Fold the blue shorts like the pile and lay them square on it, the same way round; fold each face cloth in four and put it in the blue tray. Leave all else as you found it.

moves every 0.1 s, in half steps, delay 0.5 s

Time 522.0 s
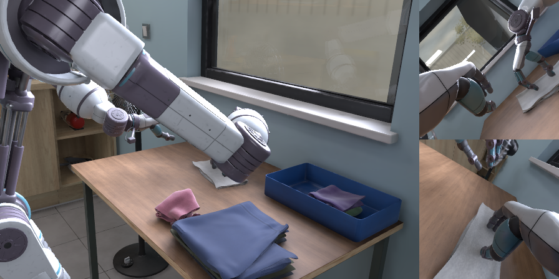C518 R519645613499600502460498592057t521520653i530597655m505597655e525581478 L473618633555566551432571481023t521464653i530420655m506420654e334538634

R500506500i499500500
Rm501500500
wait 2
Rt500504500i500496500m500497500
Rt500505500i500495500m500495500
Rt500505500i500495500
Rt500505500i500494500m500495500
Ri500494500m500495500
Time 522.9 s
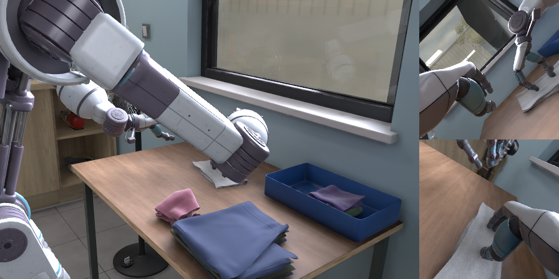C518 R518646614499600502460498592057t521519653i529596655m506596654e524582478 L473618633555566551432571481023t521464653i530420655m506420654e334538634

Rt500504500i500494500m500495500
R502508499t500505500i500494500m500495500
Ri500494500m500496500
R502506499t500505500i500493500m500496500
Rt500506500i500493500m500496501
Rt500506500i500493500m500496501
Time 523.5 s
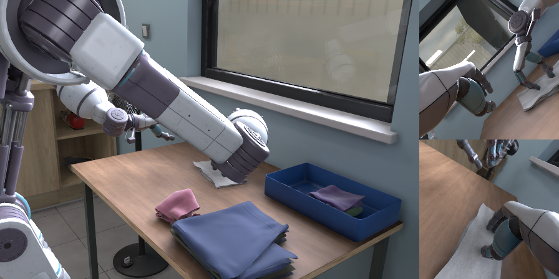C518 R518646614499600502460498592047t521523653i529589655m506590654e524582478 L473618633555566551432571481023t521464653i530420655m506420654e334538634

Rt500506500i500492499m500495500
Rt500507499i500492499m499494499
Rt500507500i500493500m499494500
Rt501506500i500494500m500495500
Rt501506500i500493499m500495500
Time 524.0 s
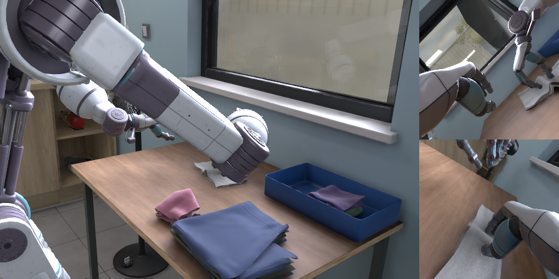C518 R518646614499600502460498592035t521527654i529581655m506583654e524581478 L473618633555566551432571481023t521464653i530420655m506420654e334538634

R499508498t500507499i500492499m500495500
Rt500507499i500493499m500495500
Rt500503499i500493499m500495500
Ri500497499m500494500
Rm500494500
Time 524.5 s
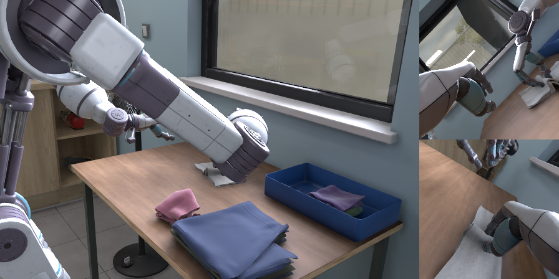C518 R519646614499600502460498592019t521534654i529571655m506575655e524581478 L473618633555566551432571481023t521464653i530420655m506420654e334538634

Rm500494500
Rt501507499i500495499m500498499
Rt502518496i500488496m501495497
Rt503528491i499481492m501492495
Rt503531489i499479491m501490495
